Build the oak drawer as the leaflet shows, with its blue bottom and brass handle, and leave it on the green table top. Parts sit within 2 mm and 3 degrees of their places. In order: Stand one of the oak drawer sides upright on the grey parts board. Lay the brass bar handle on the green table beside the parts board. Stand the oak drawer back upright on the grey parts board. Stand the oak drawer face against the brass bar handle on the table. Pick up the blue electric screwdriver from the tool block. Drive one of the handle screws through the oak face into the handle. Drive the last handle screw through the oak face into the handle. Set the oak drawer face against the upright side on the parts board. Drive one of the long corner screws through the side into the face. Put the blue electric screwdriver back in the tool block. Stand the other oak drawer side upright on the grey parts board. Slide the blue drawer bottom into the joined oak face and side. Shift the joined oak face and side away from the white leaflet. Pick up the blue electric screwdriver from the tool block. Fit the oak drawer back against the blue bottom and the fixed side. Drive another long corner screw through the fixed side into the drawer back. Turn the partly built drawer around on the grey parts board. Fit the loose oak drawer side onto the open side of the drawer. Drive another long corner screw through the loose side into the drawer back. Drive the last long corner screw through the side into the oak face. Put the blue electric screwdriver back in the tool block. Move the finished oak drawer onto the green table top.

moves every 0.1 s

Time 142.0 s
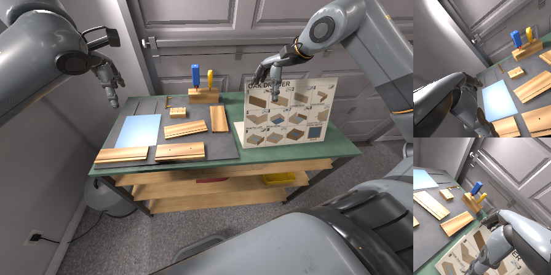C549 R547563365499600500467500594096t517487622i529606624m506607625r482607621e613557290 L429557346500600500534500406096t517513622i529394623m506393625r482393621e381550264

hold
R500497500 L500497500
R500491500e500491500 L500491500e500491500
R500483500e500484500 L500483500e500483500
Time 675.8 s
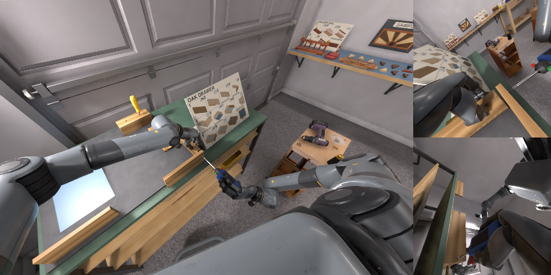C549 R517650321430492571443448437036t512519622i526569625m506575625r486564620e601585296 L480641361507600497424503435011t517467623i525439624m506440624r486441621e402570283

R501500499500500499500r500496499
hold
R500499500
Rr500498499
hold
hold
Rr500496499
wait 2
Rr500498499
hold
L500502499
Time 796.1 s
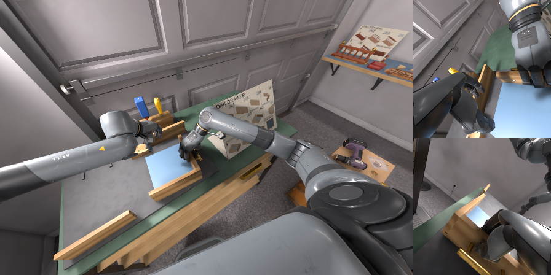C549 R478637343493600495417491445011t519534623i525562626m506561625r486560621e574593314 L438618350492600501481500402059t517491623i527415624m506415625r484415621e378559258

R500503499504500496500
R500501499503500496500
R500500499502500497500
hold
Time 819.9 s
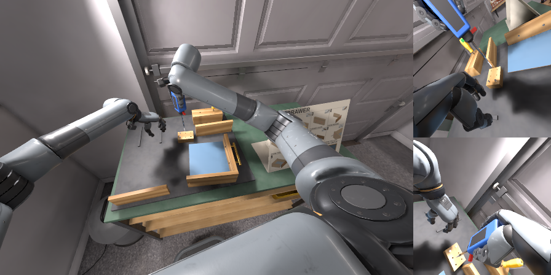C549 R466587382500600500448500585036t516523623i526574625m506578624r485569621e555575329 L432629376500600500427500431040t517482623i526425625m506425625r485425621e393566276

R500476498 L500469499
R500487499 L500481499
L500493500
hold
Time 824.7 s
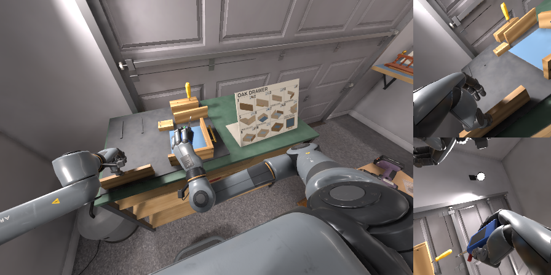C549 R477600339500525597447418521036t518523623i526574625m506577624r485569621e575595312 L409628323500600501533501406040t517482623i526425625m506425625r485425621e370558225

R500527447520493492500e492514492 L499507495
R500530446518492492500e490515491 L500504499
R499531445517492491500e488516490 L500501500500500500500
R497534445515492490500e487518488 L500500500
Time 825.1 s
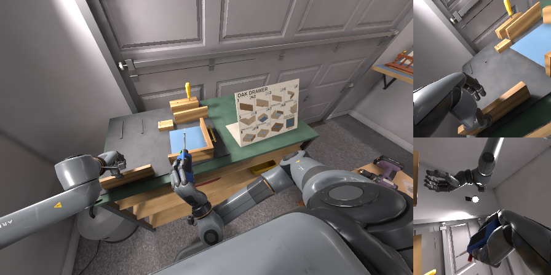C549 R476613313488494599436424488036t517523623i526574625m506577624r485569621e571602308 L408631321500600500536500407040t517482623i526425625m506425625r485425621e370559224

R496537446510492490500e487519485
R496540450506493489500
R496544457501494488500
R495545467496496489500
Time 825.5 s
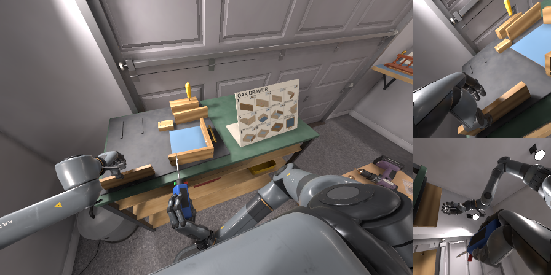C549 R474630292476487596428436474036t517523623i526574625m506577624r485569621e566610300 L408631322500600500536500407040t517482623i526425625m506425625r485425621e370559224

R495540480493498490500
R496532491493500492500
R497521500495500495500
R498510504497500498500
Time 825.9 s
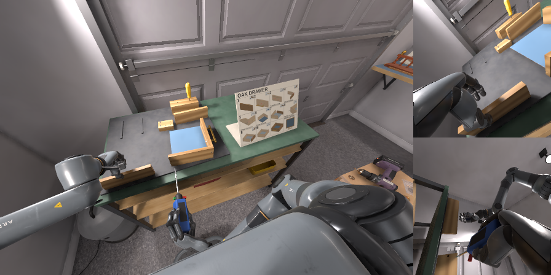C549 R472644286474499597421443478036t517523623i526574625m506577624r485569621e565615294 L408631322500600500536500407040t517482623i526425625m506425625r485425621e370559225

R499503504
hold
hold
hold
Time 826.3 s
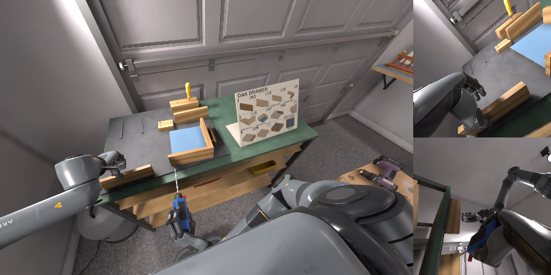C549 R472645287474500597421443478036t517523623i526574625m506577624r485569621e565615294 L408631322500600500536500407040t517482623i526425625m506425625r485425621e370559224

hold
hold
hold
hold
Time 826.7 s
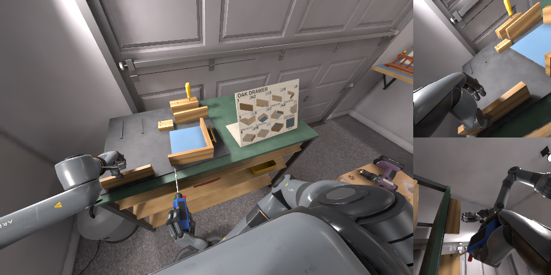C549 R472645287474500597421443478036t517523623i526574625m506577624r485569621e565614294 L408631322500600500536500407040t517482623i526425625m506425625r485425621e370559224

hold
L501502499t500495500i500505500m500505500r500505500
L502506499
L502511499
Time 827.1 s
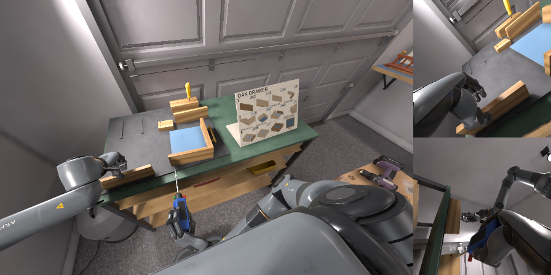C549 R472645287474500597421443478036t517523623i526574625m506577624r485569621e565614294 L409632321500600500536500407032t517478623i526429625m506429625r485429621e370560225

Rt505543481 L501516499500499500500t501492499i500504499m500502499
L501519499t500500501i500501500m500501500
L501520499t500495499i500504499m500502499
L501516500t500502500i500499500m500500501e501506504
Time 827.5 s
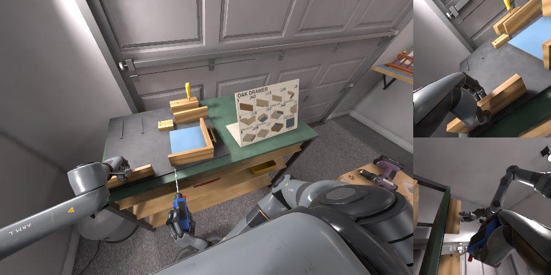C549 R472645287474500597421443478036t517523623i526574625m506577624r485569621e565614294 L409640321500600500537500407026t517474623i525432624m506431624r485430621e371565225

L500510500e501504503
L500504500e500501501
Le500501499
hold
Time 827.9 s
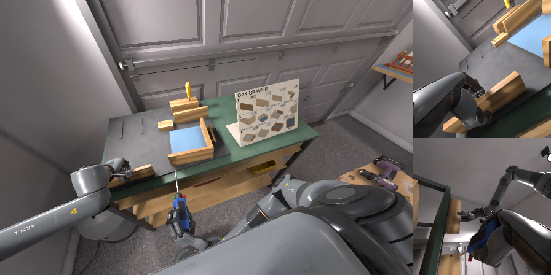C549 R472645287474500597421443478036t517523623i526574625m506577624r485569621e565614294 L409642321500600500537500407029t517476623i526430624m506430625r485430621e371566226

hold
Lt500499501i500501501m500504500r500503500
Lt500497501i500503501m500506500r500506500
Lt500496500i500504500m500506499
Lt500495500i499506500m500506500r501506500
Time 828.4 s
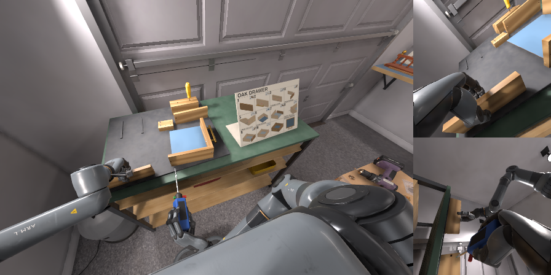C549 R472645287474500597421443478036t517523623i526574625m506577624r485569621e565614294 L409642321500600500537500407023t517473624i525433625m506435625r486435621e371566226

Lt500495500i499506500m500506500r501506500
Lt500496500i499505500m500505500r501506500
Lt500495500i499506500m500506500r501506500
Lt499500500i499506500m500501500r501506500
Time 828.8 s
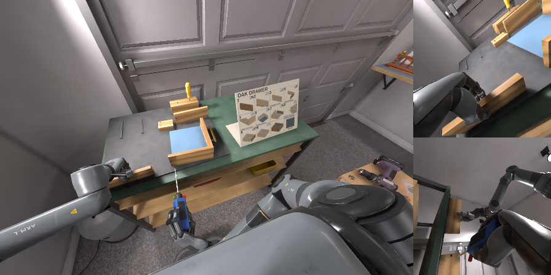C549 R472645287474500597421443478036t517523623i526574625m506577624r485569621e565614294 L409642321500600500537500407013t517470624i525439625m506441625r486441622e371566226

Li499506499m500500499r500501499
Lt500496499i500502499m500503499r500502499
Lt502476493i499510496m500508497r500504499
Lt505460482i498519491m500512495r500505498
